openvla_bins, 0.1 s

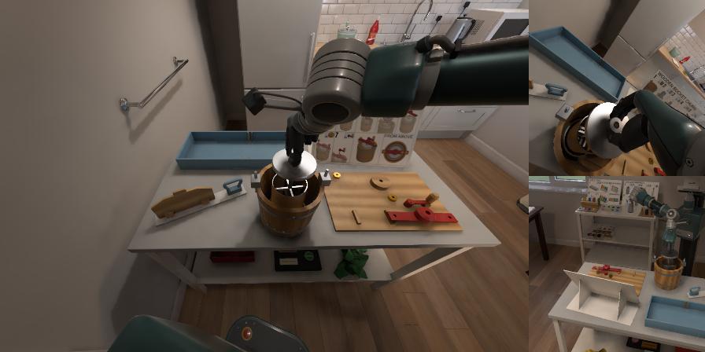R 71 -49 425, 0 69 72, -1 -72 69, 23, tips 15 26 124, 24 62 125, 6 65 125, -10 42 56, -22 42 51. Base. Camera 539, 0 -68 -73

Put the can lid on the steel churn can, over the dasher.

127 135 133 128 128 128 20 128 128 128 128 128 128 128 128 128 128 128 128 128 128 128 128 128 128
